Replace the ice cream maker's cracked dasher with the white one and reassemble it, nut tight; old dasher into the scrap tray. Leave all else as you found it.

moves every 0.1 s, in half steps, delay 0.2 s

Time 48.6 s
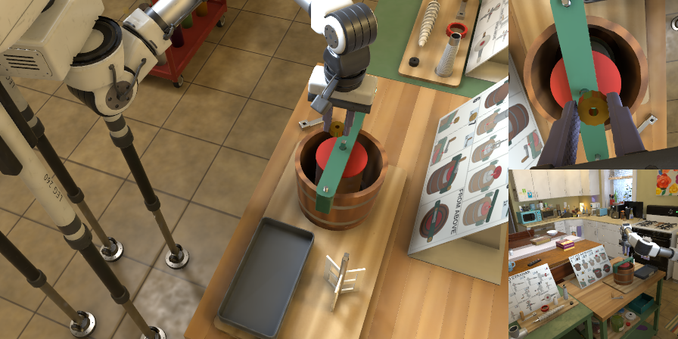C554 R534679405499600500407500535027e484631479

R525522603500542500500
R525526603502540498500
R525530601502540498500
R527534599500540500500
R526540597500542500500
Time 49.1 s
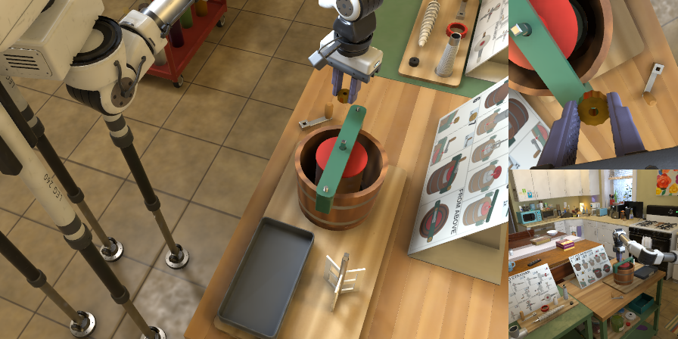C554 R540684431499600500425500566027e475640491

R526546595502542500500
R524552593502542498500
R523556589500542498500
R521564588500540500500
R522568582502540500500
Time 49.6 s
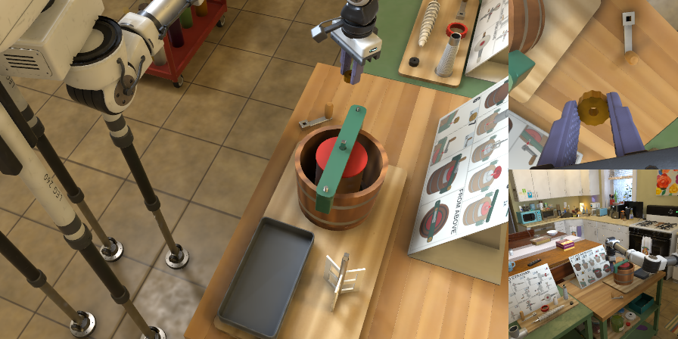C554 R547695455499600500453500588027e469648497

R521572578502542500500
R519574576500542498500
R519576576500542498500
R518578574502540498500
R520576572502540500500
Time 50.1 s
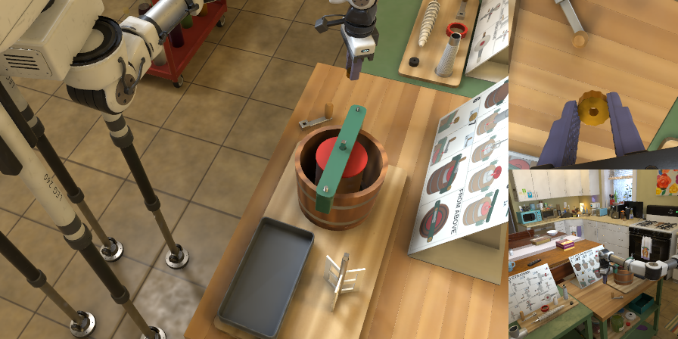C554 R552712475499600500487500599027e466658500

R518580570502542500500
R517582566500542500500
R513582557500538498500
R511576543500532498500
R508560523502522498500
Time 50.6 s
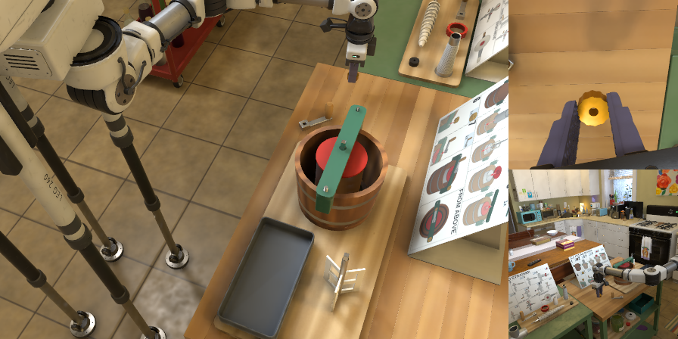C554 R556732494499600500522500597027e467667499

R504542510
R500522502
R500508500500500500500
hold
hold
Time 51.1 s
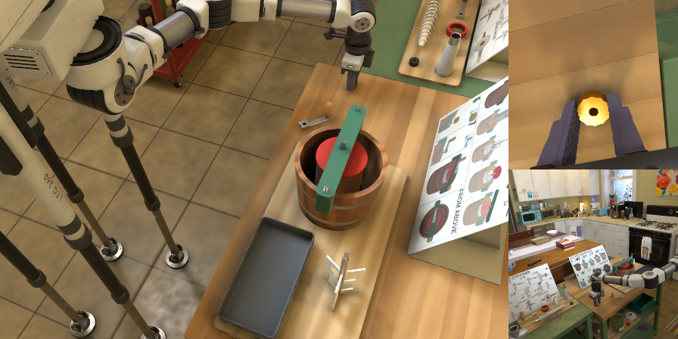C554 R558745499500600500538500593027e469674497

R500504498500500500523
hold
hold
hold
hold
R500498500
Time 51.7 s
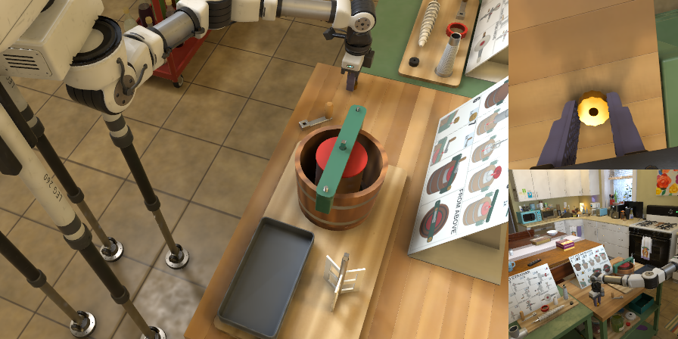C554 R558746499500600500538500592034e469674497

hold
hold
hold
R500468500500506500500
R500434498500514500500e495474507
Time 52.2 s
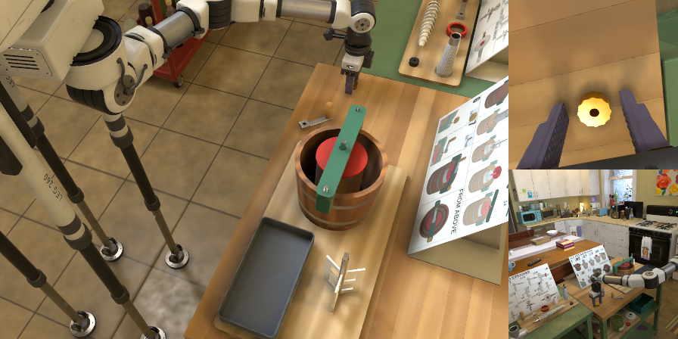C554 R558746499500600500538500593050e469674497

R499404492500524500500
R495396481500534500500
R494390466500540500500
R490394455500542500503
R488402441500542502500
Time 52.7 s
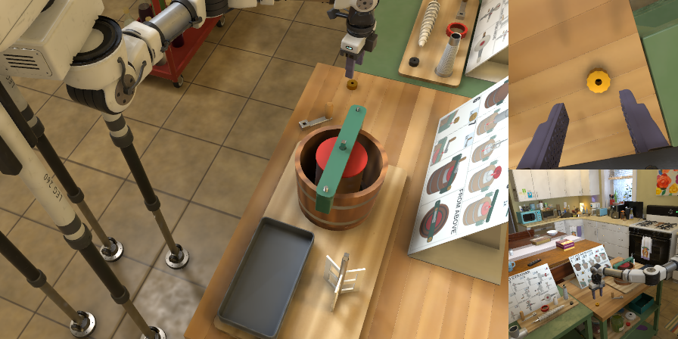C554 R557727497501600500555499584050e467666499

R484410430498542502500
R482420418498542502500
R481430410500540500500
R480442402500540500500
R479450398500542502500
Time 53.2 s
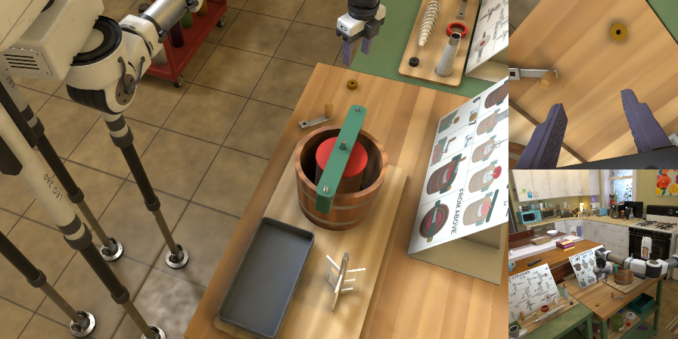C554 R554703480500600500581500559053e466654499

R478458394498542502500
R478464390498542500503
R476470391498540500500e525490482
R475472389500542500500e533492476
R477474388500542500500
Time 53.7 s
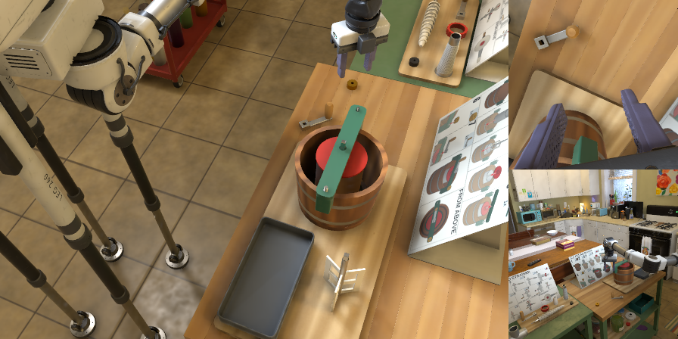C554 R548692454500600500596500526053e469648496

R477478386500542502500e539476465
R475480387498540502500e540472461
R475482387500540500500
R475486389500540500500
R476494391500540500500
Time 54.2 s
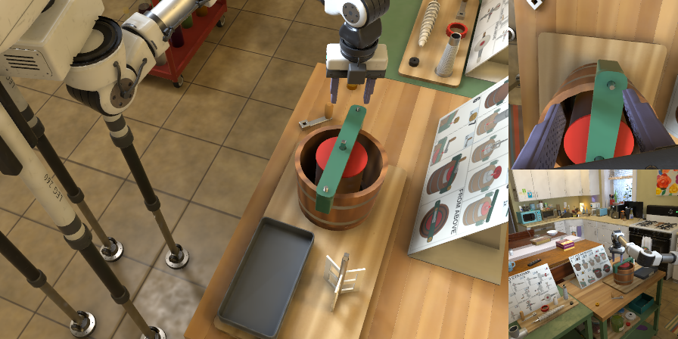C554 R542686426500600501600500491056e478643489

R481508412498534500500
R488520439498526500500
R495518472
R498508490
R500500500500500500500
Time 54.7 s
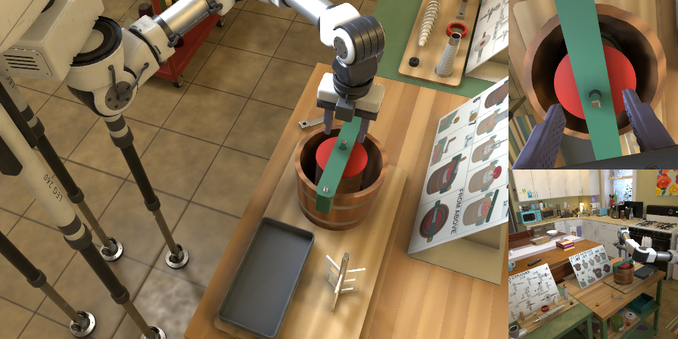C554 R538687404500600501593500463056e488642479

hold
R500500500
R500512500
R500532500
R500546500
R500546500500502500500
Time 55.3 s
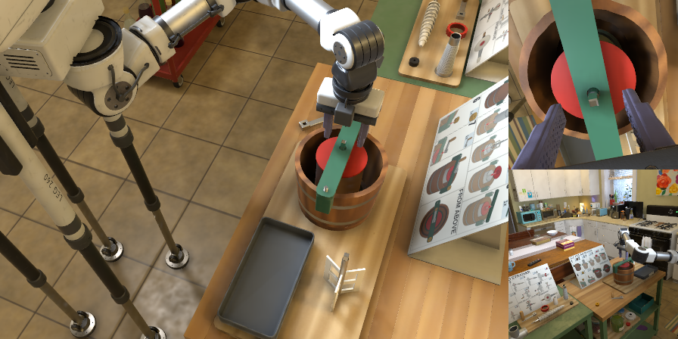C554 R538689404500600501593500462056e489643478

R500532500
R500516500
hold
R500500500
R500500500500500500460
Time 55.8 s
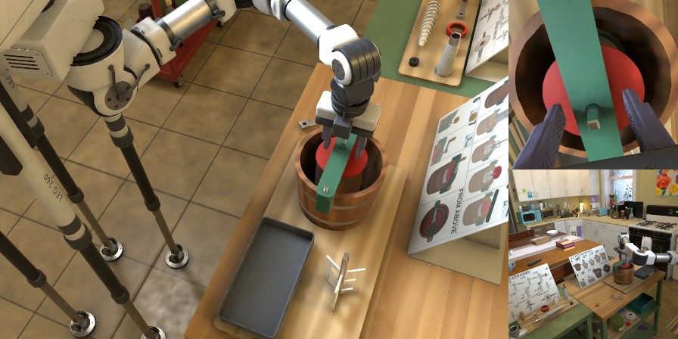C554 R538697404500600500592500461056e489647479

R500500500500500500460
R500500500500500500460
hold
R500500500500500500460
R500500500500500500464
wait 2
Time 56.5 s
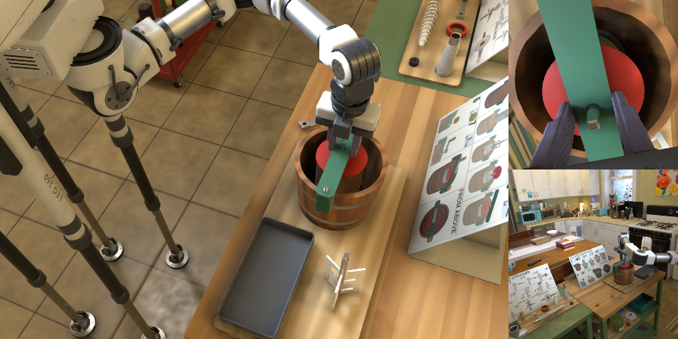C554 R538697404500600500592500461036e489647479

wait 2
R500478500
R500458500
R500440500
R498442500
R500460500
R500482500
hold
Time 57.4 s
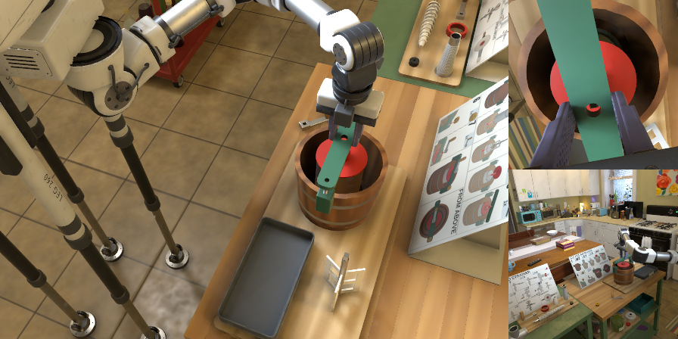C554 R538687404500600500592500461036e489643478

hold
hold
R513492528500506500500
R526486561500512500500
R537480591500518500500e465482532
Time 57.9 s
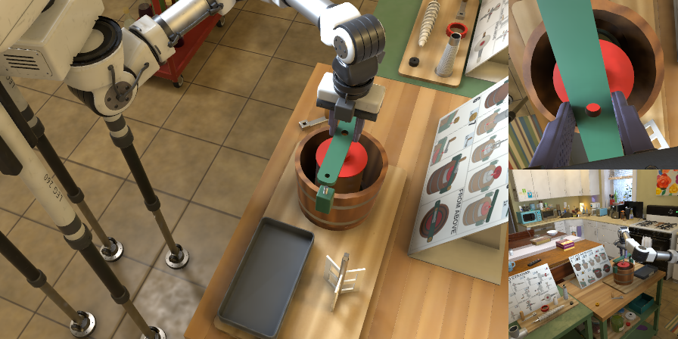C554 R538685404500600500592500461036e489641478

R541478603500520500500e461476533
R544482608500522500500e464486530
R545492610500524500500
R547506612500524500500
R547516610502522498500
